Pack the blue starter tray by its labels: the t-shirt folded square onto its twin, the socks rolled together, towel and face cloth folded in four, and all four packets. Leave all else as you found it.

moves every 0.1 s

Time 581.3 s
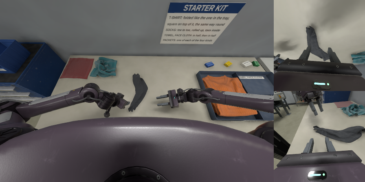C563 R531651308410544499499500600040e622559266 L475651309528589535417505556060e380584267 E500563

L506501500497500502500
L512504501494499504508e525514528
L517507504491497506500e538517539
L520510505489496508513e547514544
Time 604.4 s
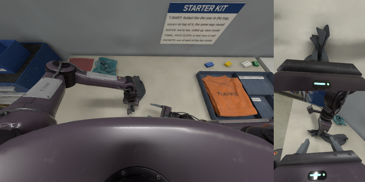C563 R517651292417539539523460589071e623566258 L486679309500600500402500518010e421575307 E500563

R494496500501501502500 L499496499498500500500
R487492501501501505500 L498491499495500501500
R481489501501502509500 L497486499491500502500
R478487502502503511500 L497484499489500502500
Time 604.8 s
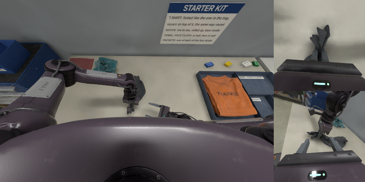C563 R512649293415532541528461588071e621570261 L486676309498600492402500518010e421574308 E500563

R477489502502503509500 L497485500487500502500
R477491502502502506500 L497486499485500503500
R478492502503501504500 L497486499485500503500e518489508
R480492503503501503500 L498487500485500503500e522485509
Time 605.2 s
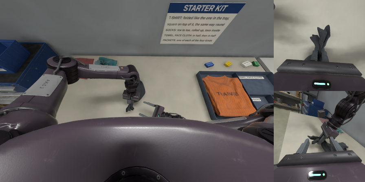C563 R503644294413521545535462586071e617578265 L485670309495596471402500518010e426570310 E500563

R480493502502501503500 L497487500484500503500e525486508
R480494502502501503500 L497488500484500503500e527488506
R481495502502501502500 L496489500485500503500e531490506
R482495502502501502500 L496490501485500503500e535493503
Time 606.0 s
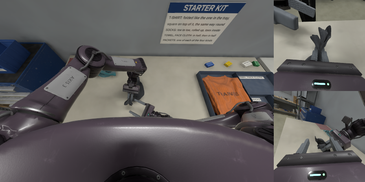C563 R488641297413511548540460582071e608589270 L483662310487574434402500519010e455564311 E500563

R495499500501500501500 L500496500496500500500e523502494
hold
hold
hold
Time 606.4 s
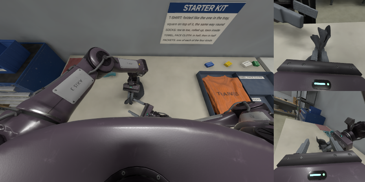C563 R487641297413510548541459582071e607590271 L483661311487570430402500519010e459564310 E500563

hold
hold
L499500497
L498499496
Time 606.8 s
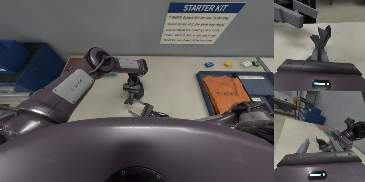C563 R487641297413510548541459582071e607590271 L483661311487570430402500519010e459564310 E500563

L498499496
hold
hold
hold
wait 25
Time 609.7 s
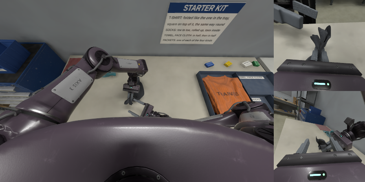C563 R487641297413510548541459582071e607590271 L483661310487570430402500519010e459564311 E500563

R495500501
R491501503501500499500
R487502506503500498500
R484504508503500498500
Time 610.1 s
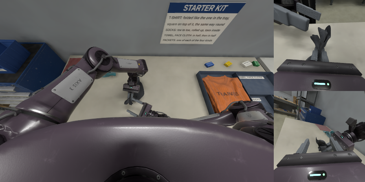C563 R484641299413510548540457581071e605592272 L483661310487570430402500519010e459564311 E500563

R484505509503500498500
R486507510503500498492
R489508510504499498500
R491509510504499498483e488504511
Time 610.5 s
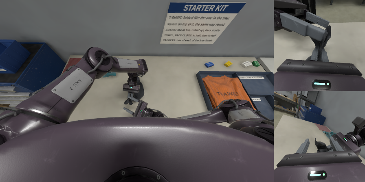C563 R478644304413510548538452579071e600595275 L483661310487570430402500519010e459564310 E500563

R493511510504500498500
R495512510504500498475
R499511507
R502508504
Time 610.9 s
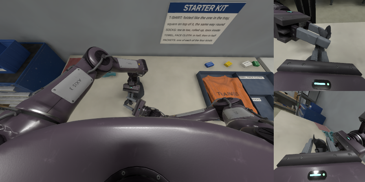C563 R476649308413509548537448577046e596597277 L483661310487570430402500519010e459564310 E500563

R502504501500500499500
hold
hold
R499500499
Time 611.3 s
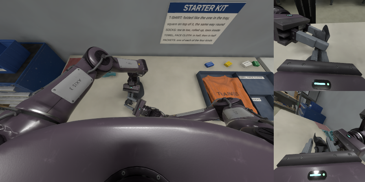C563 R477650309413510548537447577046e595597278 L483661310487570430402500519010e459564310 E500563

hold
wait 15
R499500499500500500480
R498501500
R496502502500500500462
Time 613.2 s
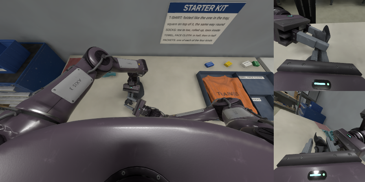C563 R476651309413510548537447577046e595597278 L483661310487570430402500519010e459564310 E500563

R496502502
R497501501
R498500500
hold
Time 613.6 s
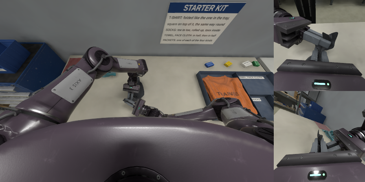C563 R476652310413510548537447577007e594598278 L483661310487570430402500519010e459564310 E500563

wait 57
L499499498500500500504
hold
hold
L498499499
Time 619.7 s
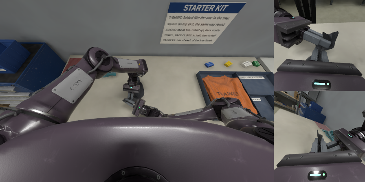C563 R476652310413510548537447577007e594598278 L483661310487570430402500519010e459564310 E500563

hold
R499499499500500500495
L499500498500500500513e504498499
L499501498e505497499
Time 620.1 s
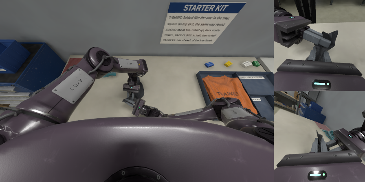C563 R476651310413510548537448577005e594598278 L483661311487570430402500519027e460563310 E500563

L499500499500500500507e506498499
L499500499e504499498
Le503499499
hold
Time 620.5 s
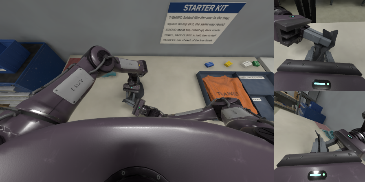C563 R476651310413510548537448577004e594598278 L483661311487570429402500519034e460562310 E500563

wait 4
L498499499
hold
hold
hold
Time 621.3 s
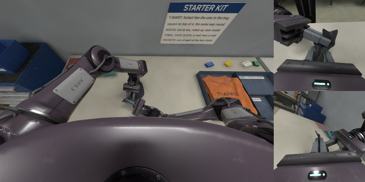C563 R476651310413510548537448577004e594598278 L483661311487570429402500519034e461562310 E500563

L498499501503500499508
L498498505507500499520
L497495511512500498500
L498491516515501497525
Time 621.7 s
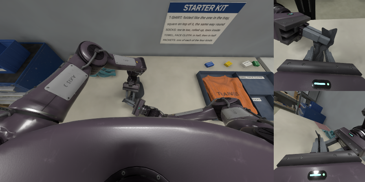C563 R476651310413510548537448577004e594598278 L482661314487577437402499519043e452559313 E500563

L499484521516503496500
L499479522515504496500e479472504
L499479519513505495500e481473502
L498482514511507493500
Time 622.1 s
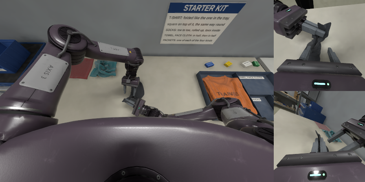C563 R476651310413510548537448577004e594598278 L482653324490589456403501524059e441547315 E500563

L495485511509509491500
L491485509508510490500
L488485508508510490500
L486486507508510491500
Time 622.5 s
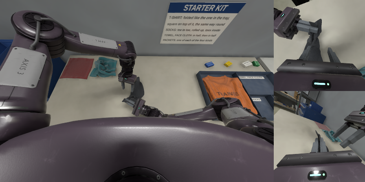C563 R476651310413510548537448577004e594598278 L479646328498595470408510539059e428540313 E500563

L484487506507511491500
L484488506507511490500
L483489505508510490500
L482491504508510491500
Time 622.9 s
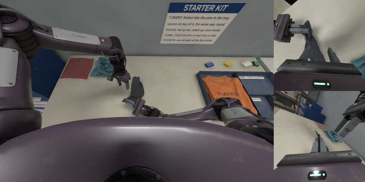C563 R476651310413510548537448577004e595598278 L473642331506598479417517553059e413534308 E500563

L482493502507510491500e470492485
L483494501507511491500
L486496500508511491500e470502483
L487498499507511491500e470509483
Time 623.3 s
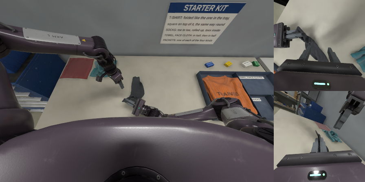C563 R476651310413510548537448577004e595598278 L465639332519598490431520569059e400532301 E500563

L487499499507512492500e475510484
L487500499507513493500e477509484
L487500498507513494500e478511483
L487500499507512494500e480509483
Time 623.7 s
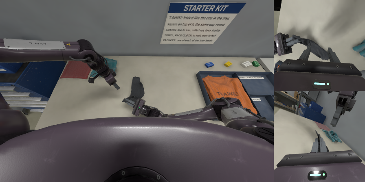C563 R476652310413510548537448577004e595598278 L460639332527596495446520582059e389537293 E500563

L488500497507513493500e481510482
L488500497507513493500e481512481
L487501497507513493500
L487501497507513493500
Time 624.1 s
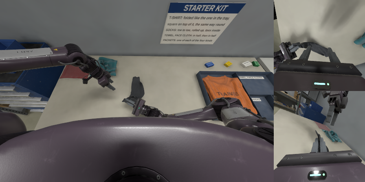C563 R476651310413510548537447577004e595598278 L454639332538593499467514593059e380541284 E500563

L488501496507513493500
L488502495507512494500e487511482
L488502494507512494500
L488503494507512494500
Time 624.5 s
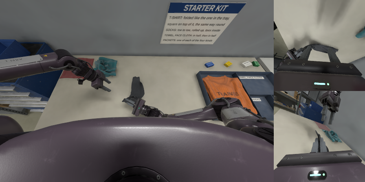C563 R476651310413510548537448577004e595598278 L448640330547588501487506599059e375545275 E500563

L491502495506510495500
L494502495504508496500
hold
hold
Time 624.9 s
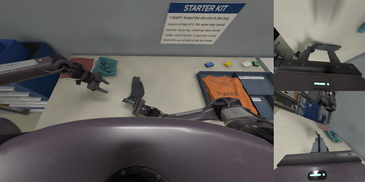C563 R476651310413510548537447577004e595598278 L445641329552585501499500600059e373546272 E500563

L501499499
hold
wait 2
L502499499
L502499500
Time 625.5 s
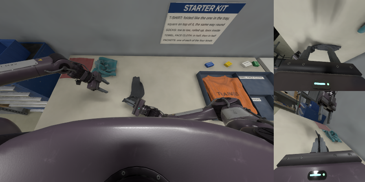C563 R476651310413510548537447577004e595598278 L445641329552585501498500600059e373546272 E500563

hold
hold
hold
R501499499497500502500 L502500497500500499500
R501499499493500504500 L502500496
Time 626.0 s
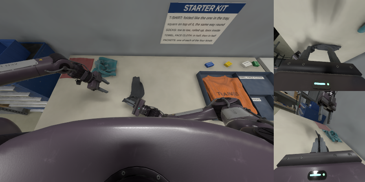C563 R476651310413510548537449578004e595598278 L446642329553585501498500600059e373546272 E500563

R501499500489500506500 L501499495500500498500
R501499500487500507500 L501499494501500498506
R501499500485500508500 L501500493501500498500
R501500500484500508500 L502500493500500498500
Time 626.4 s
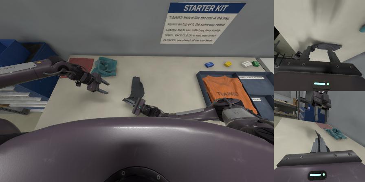C563 R476651310412510546541469586004e596598277 L446642327555583501498500600059e372547269 E500563

R501500501485500508500 L502499493500500497500
R501499500485500508500 L502499493500500497503
R501499500484501508500 L501500493500500498500
R501499500484501508500 L501500494500500498500
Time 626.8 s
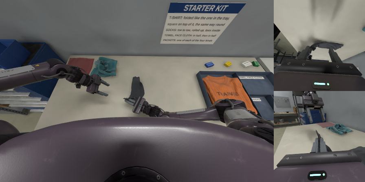C563 R476651311411511544544496590004e597597276 L446642324558581501498500600068e370547267 E500563

R501499500485500508500 L501500493500500498500
R501499500485500508500 L501500493500500498504e497507495
R501499500484500508500 L502500493500500498500e498506495
R501499500484500507500 L502500493500500497500
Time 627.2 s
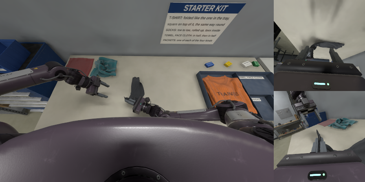C563 R476651311410510542543522587004e598598275 L446642321561579501498500600072e369549264 E500563

R502499500484500507500 L502499494
R501499500484500508500 L501500494500500498504
R501499501484501508500 L501500493500500497500
R501499500484500507500 L501500492
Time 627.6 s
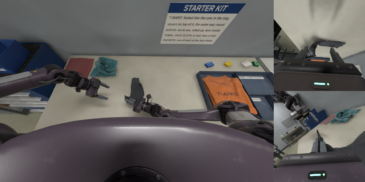C563 R476651312409510540540548578004e599598274 L447643319564577501498500600076e369550261 E500563

R501499500485500507500e501498502 L501500491500500498500
R501499500484500507500 L502500492500500497503
R501499500484500507500 L502499493
R501499500484500506500 L501499494501500498500
